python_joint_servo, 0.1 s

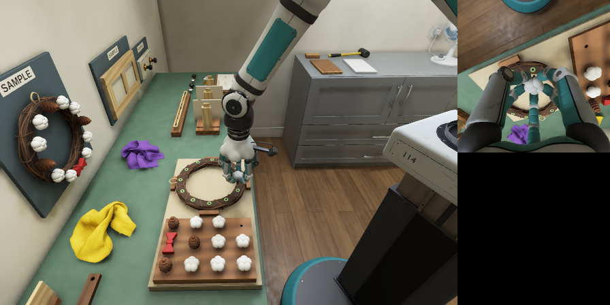R joints 44 42 109 1 29 -35, 417 -339 122, 0 1 -100, 99 -16 0, 29, tips 0 -22 146, 22 -7 146, 13 19 146, -14 19 146, -22 -7 146. Torso joints 864. Base. Camera 657 154 649, -31 -72 -62, -92 40 -1
arm.servo_j([0.761, 0.725, 1.911, 0.011, 0.514, -0.606])
arm.gripper.move(0.029)
arm.move_thumb(0.000, -0.022, 0.146)
arm.move_index(0.022, -0.007, 0.146)
arm.move_middle(0.013, 0.019, 0.146)
arm.move_ring(-0.014, 0.019, 0.146)
arm.move_little(-0.022, -0.007, 0.146)
torso.move(0.864)
base.move(0.000, 0.000, 0.000)

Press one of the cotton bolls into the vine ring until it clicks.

arm.servo_j([0.763, 0.758, 1.900, 0.001, 0.487, -0.600])
arm.gripper.move(0.015)
arm.move_thumb(0.000, -0.004, 0.136)
arm.move_index(-0.002, 0.001, 0.132)
arm.move_middle(-0.001, -0.002, 0.131)
arm.move_ring(0.002, -0.002, 0.131)
arm.move_little(0.002, 0.001, 0.132)
